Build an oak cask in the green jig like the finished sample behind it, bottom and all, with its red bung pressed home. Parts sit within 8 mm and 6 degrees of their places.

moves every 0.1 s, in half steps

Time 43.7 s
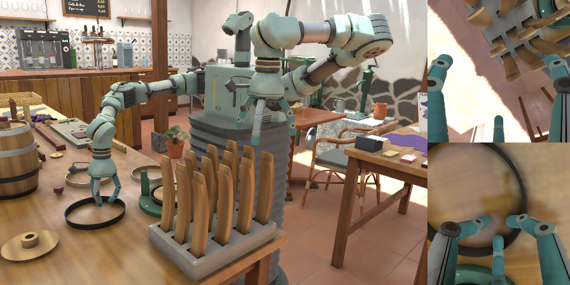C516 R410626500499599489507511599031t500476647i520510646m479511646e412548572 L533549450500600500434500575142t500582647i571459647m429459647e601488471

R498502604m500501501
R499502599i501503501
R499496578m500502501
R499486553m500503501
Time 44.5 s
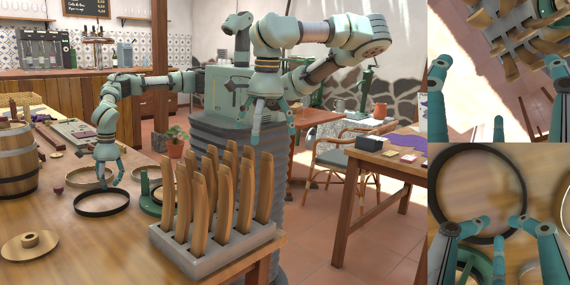C516 R409616512499600492504508600032t500476647i521513647m479513647e404541587 L533548450500600500434500575142t500582647i571459647m429459647e601489471

R505408420516480499500
R507426431513482499500
R504452459507488500500
R502476484504494501500
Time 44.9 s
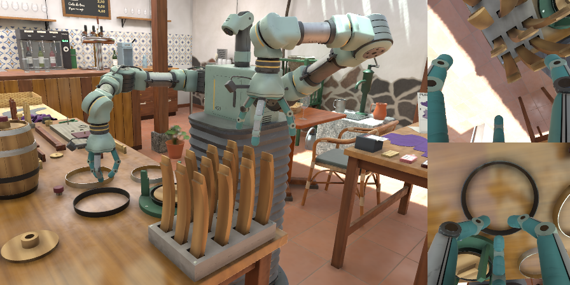C516 R410604501500600499494501600032t500476647i521512647m479512647e411532572 L533549450500600500434500575142t500582647i571459647m429459647e601488471

hold
hold
hold
hold
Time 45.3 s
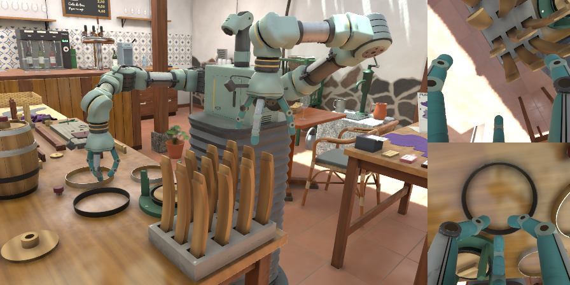C516 R410604501500600500494500600032t500476647i521512647m479512647e412531571 L533548450500600500434500576142t500582647i571459647m429459647e601488471

R499508502t500492500i507504500m493504500
R499518502t500483500i514508500m486508500
R498526503t500477500i520512500m480511500
R498528503t500474500i523513500m477513500
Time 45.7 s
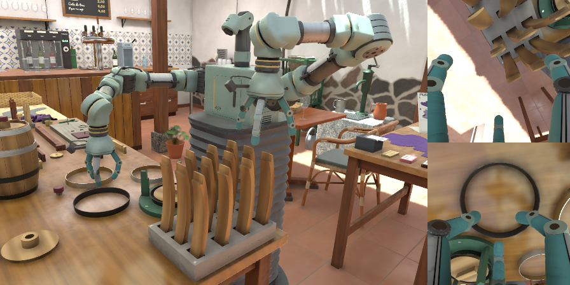C516 R410607500500600500494500600068t500456647i536521647m464521647e412533570 L533549450500600500434500575142t500582647i571459647m429459647e601488471

R498528503t500474500i524514500m476514500
R498530503t500476499i525514499m475514499
R498528503t500476500i524514499m476514499
R498528503t500474495i524514494m476514494
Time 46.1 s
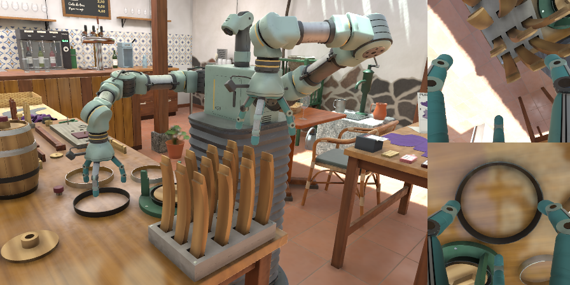C516 R409613500500600500494500600137t500424647i567539647m433539647e413536570 L533549450500600500434500576142t500582647i571459647m429459647e601488471

R498528503t500474489i523513488m477513488
R498528503t500474483i524514484m476514484
R499528502t500481485i519511486m481511486
R499528502t500488490
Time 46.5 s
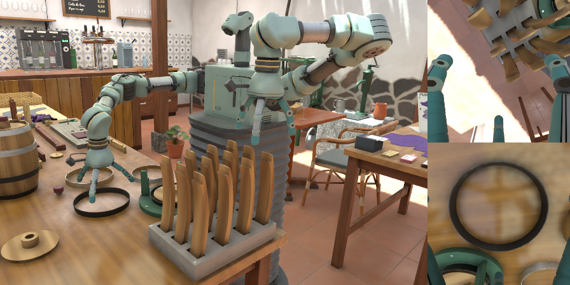C516 R409618500500600500494500600142t500394630i593554631m407554631e413540569 L533549450500600500434500576142t500582647i571459647m429459647e601488471

R499534502t500495495
R498538503
R500548503
R500550503
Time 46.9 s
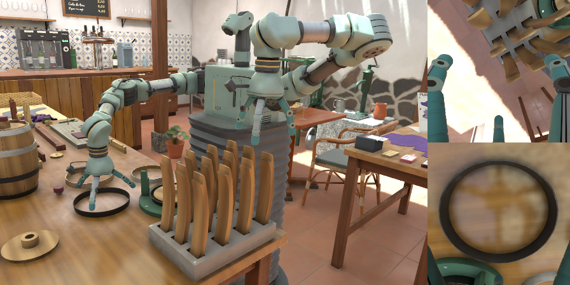C516 R408625500500600500494500600142t500391627i595555629m405555629e414545568 L533549450500600500434500576142t500582647i571459647m429459647e601488471

R500536503
hold
hold
hold
hold
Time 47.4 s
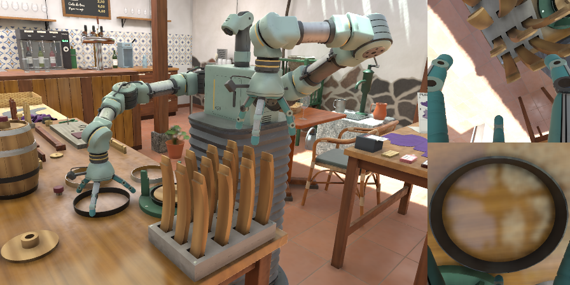C516 R408629500500600500494500600142t500391627i595555629m404555629e415548568 L533549450500600500434500576142t500582647i571459647m429459647e601488471

Rt500509507i492495505m508495505
Rt500512510i489493508m512493508
R500498503t500512510i489494508m510494507
Rt500511509i489494508m506496505
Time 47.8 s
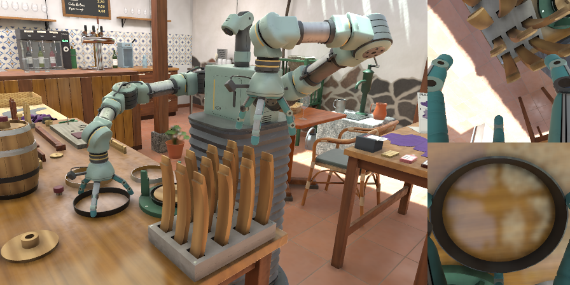C516 R408629500500600500494500600142t500400635i587550635m412551634e415548568 L533549450500600500434500576142t500582647i571459647m429459647e601488471

Rt500503502i495497504m505497504
Rt500512505i483490509m518489510
Rt500521508i470482513m532482514
Rt500524509i467480513m535480514
Ri467481513
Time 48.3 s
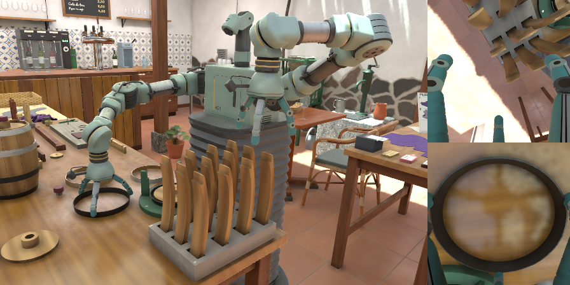C516 R408629500500600500494500600142t500401635i586549636m414550635e415548568 L533549450500600500434500576142t500582647i571459647m429459647e601488471

hold
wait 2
R500494503
R500484503
R500462503
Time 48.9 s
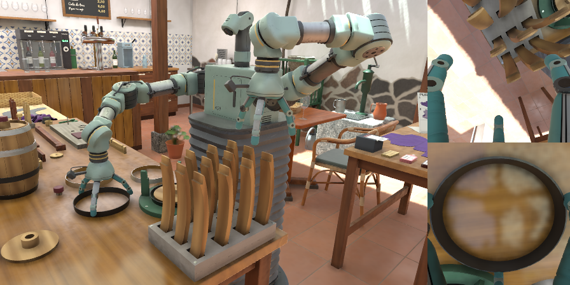C516 R408628500500600500494500600142t500402635i586549636m414550636e415547567 L533549450500600500434500575142t500582647i571459647m429459647e601488471

R500430503
R500398503
R502372504500498500500
R509358504500494500500e496422509
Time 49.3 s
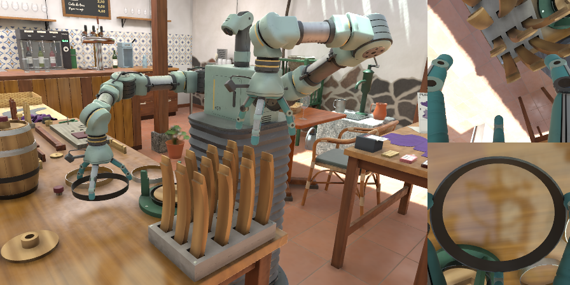C516 R408611500500600500493500600142t500402635i586549636m414550636e413538569 L533549450500600500434500576142t500582647i571459647m429459647e601488471

R524354507500492500500e500416507
R555380512500492500500
R593418517500492500500
R624462521
